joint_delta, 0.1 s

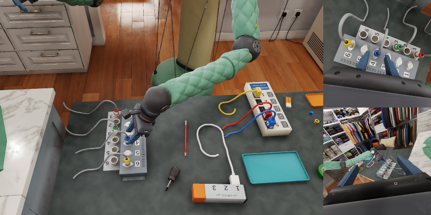R joints 38 18 -11 92 97 -75 137, 879 -107 421, 16 98 -11, 98 -17 -13, 110. L joints 37 33 -28 75 -124 71 -28, 957 365 82, 38 -33 -86, -65 -76 0, 42. Torso joints 742. Camera 1287 762 855, -51 -39 -77, -61 79 1

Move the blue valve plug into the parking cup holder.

R499501500502500500501500 L504492494486494491497500
